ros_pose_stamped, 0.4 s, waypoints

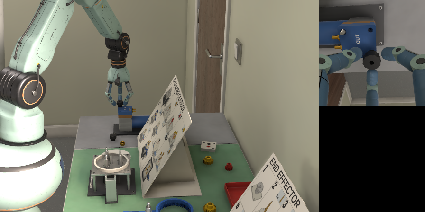R 388 236 124, 0 0 -100, -62 79 0, 32, tips 0 -24 147, 21 12 147, -21 12 147. Base. Camera -162 -1460 878, 36 84 -40, 92 -39 0
pose: {position: {x: 0.3883, y: 0.2364, z: 0.1243}, orientation: {x: -0.328, y: 0.945, z: -0.001, w: 0.002}}
gripper: {position: 0.0324}
thumb: {thumb_x: 0.0000, thumb_y: -0.0243, thumb_z: 0.1471}
index: {index_x: 0.0209, index_y: 0.0122, index_z: 0.1468}
middle: {middle_x: -0.0206, middle_y: 0.0125, middle_z: 0.1466}
base: {forward: 0.0000, left: 0.0000, turn_left: 0.000}

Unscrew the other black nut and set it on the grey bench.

pose: {position: {x: 0.3884, y: 0.2365, z: 0.1235}, orientation: {x: 0.136, y: 0.991, z: 0.002, w: 0.002}}
gripper: {position: 0.0327}
thumb: {thumb_x: 0.0000, thumb_y: -0.0244, thumb_z: 0.1470}
index: {index_x: 0.0209, index_y: 0.0122, index_z: 0.1470}
middle: {middle_x: -0.0209, middle_y: 0.0131, middle_z: 0.1467}
base: {forward: -0.0001, left: 0.0002, turn_left: 0.000}
